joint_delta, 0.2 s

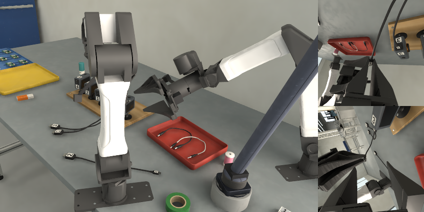R joints 55 19 109 -7 56 -109, 321 184 136, -6 90 -43, 3 -43 -90, 73. L joints -5 -3 107 77 50 -92, 321 247 135, 4 -64 -77, 100 6 1, 10. Camera -471 347 563, 84 -24 -48, -23 -97 7

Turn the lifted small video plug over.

R501519473495490507458 L500500500500500500490
